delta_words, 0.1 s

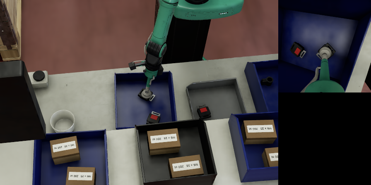R 53 1727 1044, -12 97 -23, -34 18 93, 0. Camera 1742, 1 85 52, 100 -1 0

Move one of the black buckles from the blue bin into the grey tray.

R right 7 up 40 away 2 tipnear 5 ccw 1 tipleft 3
